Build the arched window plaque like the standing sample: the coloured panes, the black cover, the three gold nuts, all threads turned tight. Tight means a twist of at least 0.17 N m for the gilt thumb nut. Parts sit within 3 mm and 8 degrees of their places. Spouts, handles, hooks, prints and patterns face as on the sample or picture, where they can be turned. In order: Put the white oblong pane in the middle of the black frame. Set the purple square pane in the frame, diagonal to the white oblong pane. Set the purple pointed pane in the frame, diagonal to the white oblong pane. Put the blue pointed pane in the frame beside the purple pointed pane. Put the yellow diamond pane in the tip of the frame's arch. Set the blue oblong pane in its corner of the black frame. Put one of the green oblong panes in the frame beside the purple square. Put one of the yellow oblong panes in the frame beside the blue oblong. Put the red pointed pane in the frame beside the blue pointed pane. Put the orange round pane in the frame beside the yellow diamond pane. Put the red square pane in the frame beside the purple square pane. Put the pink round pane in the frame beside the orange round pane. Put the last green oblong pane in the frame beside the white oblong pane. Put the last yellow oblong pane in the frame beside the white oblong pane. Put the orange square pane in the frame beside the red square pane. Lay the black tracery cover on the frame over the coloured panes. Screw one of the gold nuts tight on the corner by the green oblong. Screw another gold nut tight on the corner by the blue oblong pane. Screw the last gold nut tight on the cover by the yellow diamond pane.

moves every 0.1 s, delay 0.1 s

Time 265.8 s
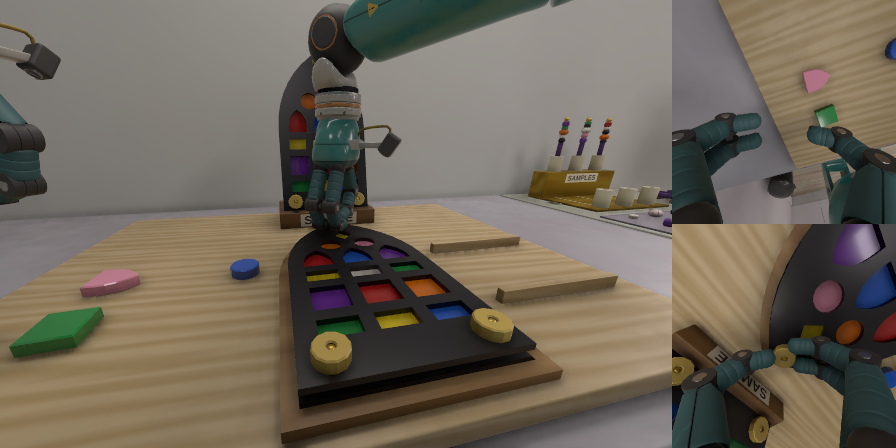C519 R501530341499600499463499407014t500483629i512512630m488516631e563460301 L430512300499600499598501481044t500531629i512470630m488470631e373440255

R498500501500523500500
R498500501501540500500
R498500501501531500500i500488492
hold
R498501501500503500500
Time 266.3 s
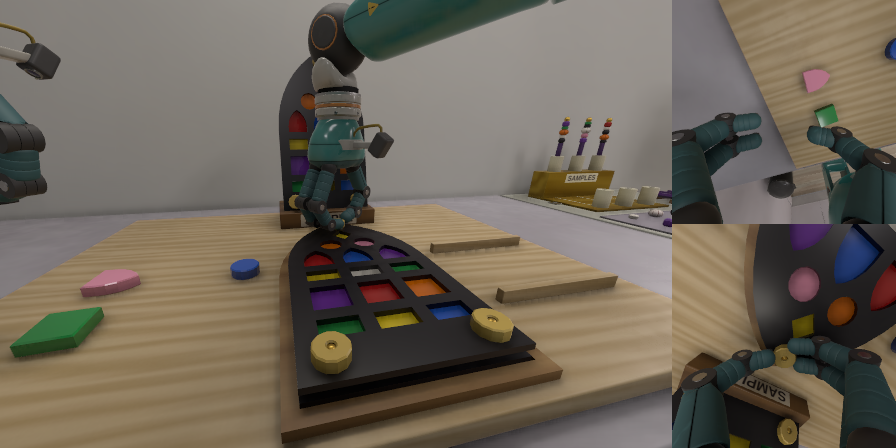C519 R501530341500600500430499428014t500483629i512512630m488516631e563460301 L430512300499600499598501481044t500531629i512470630m488470631e373440255

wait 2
Rt500515491i500491494m500484491
Rt500506497i500496498m500494497
R498500501t500499500i500501500m500501500
Rt500498500i500502500m500502500
Rt500496500i500504500m500504500
Rt500496500i500505500m500505500
Rt500495501i500508500m500503500
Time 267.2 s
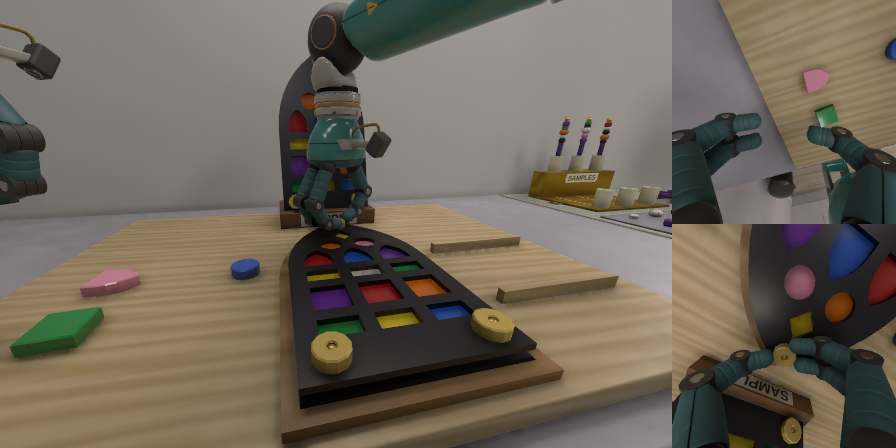C519 R500530341499600500429499429021t500479629i512515630m488520631e563460301 L430512300499600499598501481044t500531629i512470630m488470631e373440255

Rt500497500i500507500
Rt500500501i500504500m500500499
Rt500501500
hold
hold
R500498500
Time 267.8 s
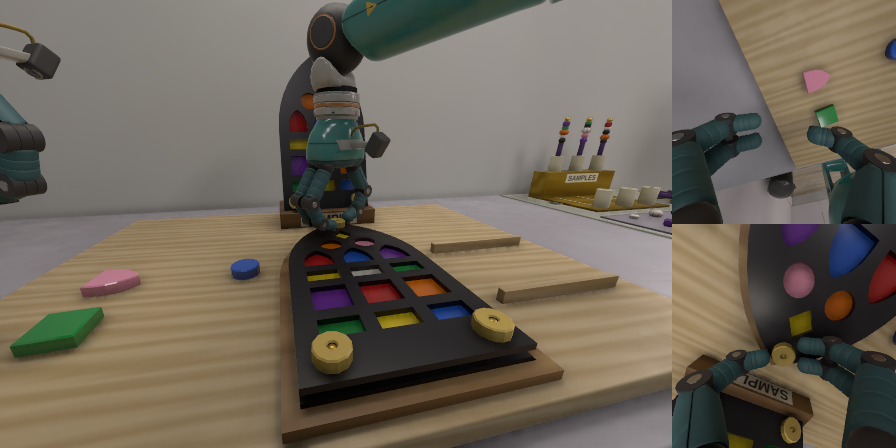C519 R500530341500600500429499429027t500477629i512521630m488521630e562460301 L430512300499600499598501481044t500531629i512470630m488470631e373440255

R500494500
R501488500
R504477499
R510467497500501500500
R524463493500502500500
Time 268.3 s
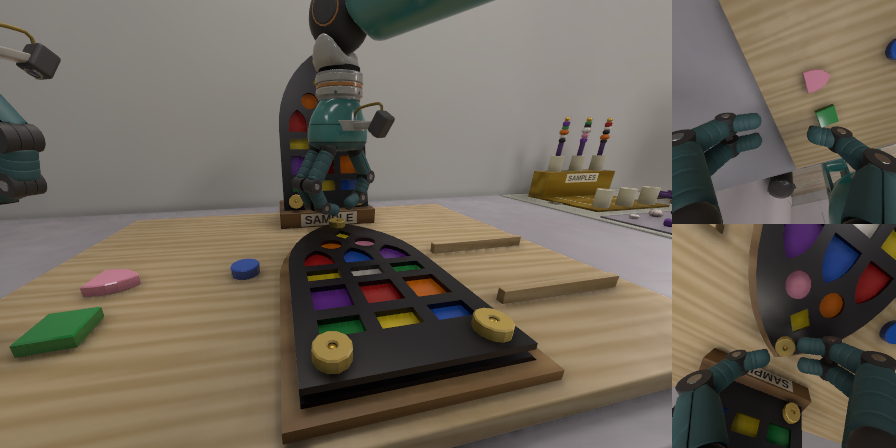C519 R503518340500600500429500430026t500477629i512521630m488521630e565454300 L430512300499600499598501481044t500531629i512470630m488470631e373440255

R540466488500503500500
R555475484500503500500
R564486482499504500500
R563494482499504500500e556491476
R557498483499504500500
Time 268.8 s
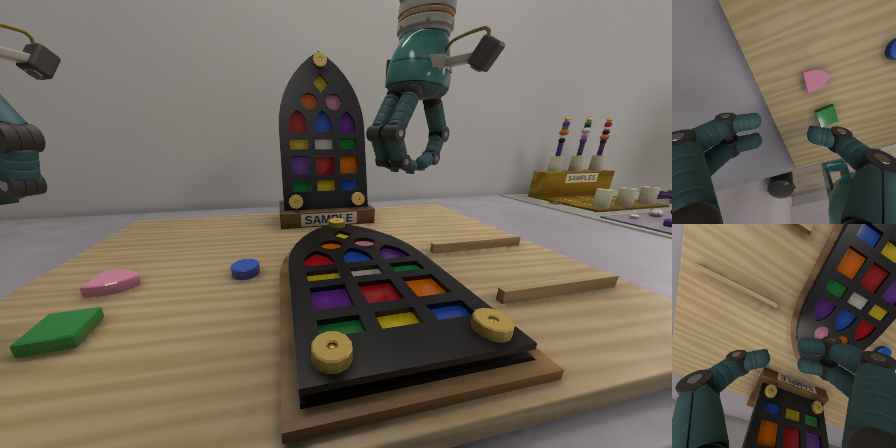C519 R534509332499600501424500435026t500477629i512521630m488521630e594446291 L430512300499600499598501481044t500531629i512470630m488470631e373440255

R541500487
R526501492
R512500497500501499500
R504500499
hold
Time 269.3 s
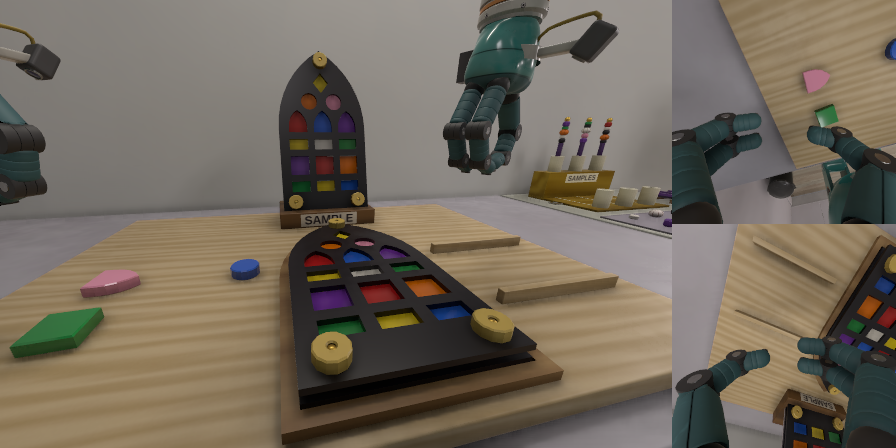C519 R544509329500600500423500436026t500477629i512521630m488521630e605445284 L430512300499600499598501481044t500531629i512470630m488470631e373440255

hold
hold
hold
hold
hold
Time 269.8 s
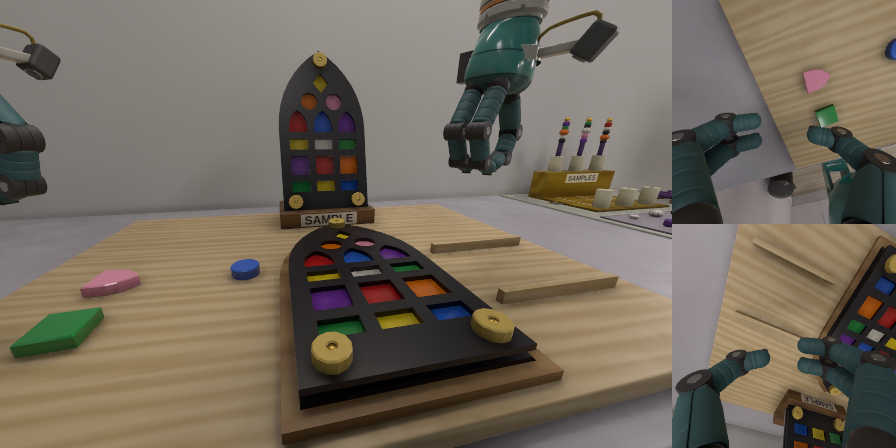C519 R544509329500600500423500437026t500477629i512521630m488521630e605445284 L430512300499600499598501481044t500531629i512470630m488470631e373440255

hold
hold
hold
hold
hold
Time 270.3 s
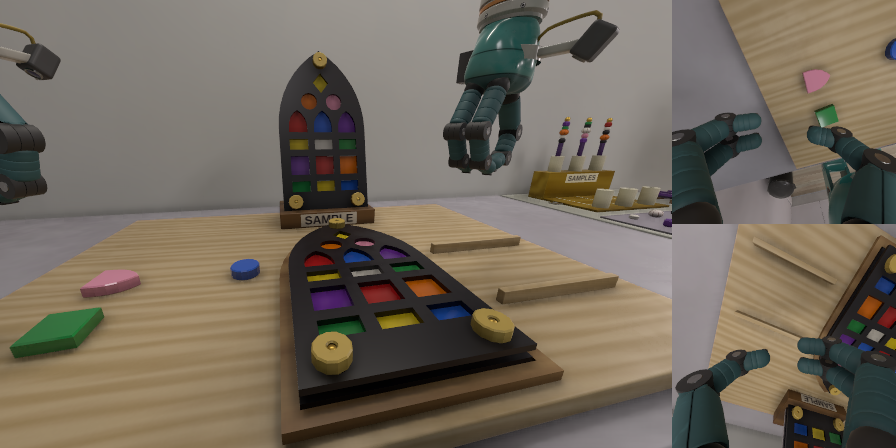C519 R544509329500600500423500437026t500477629i512521630m488521630e605445284 L430512300499600499598501481044t500531629i512470630m488470631e373440255

done
